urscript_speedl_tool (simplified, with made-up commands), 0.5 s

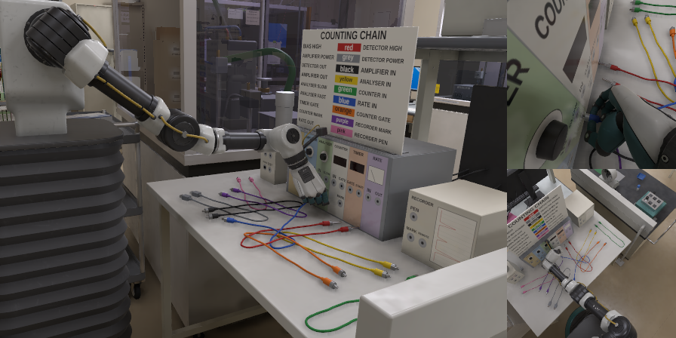R 212 428 1207, 31 78 55, 39 42 -82, 1, tips 15 35 106, 19 57 108, 6 45 63, -10 43 56, -22 42 51. Base. Camera 1266, 1 27 96, 100 -3 0

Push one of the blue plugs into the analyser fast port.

speedl(in_tool([0.011, -0.003, 0.005, 0.00, 0.00, 0.00]), a=5)
rq_move(254)
set_thumb([0.000, 0.000, 0.000])
set_index([0.000, 0.000, 0.000])
set_middle([0.000, 0.000, 0.000])
set_ring([0.000, 0.000, 0.000])
set_little([0.000, 0.000, 0.000])
set_base([0.000, 0.000, -0.002])
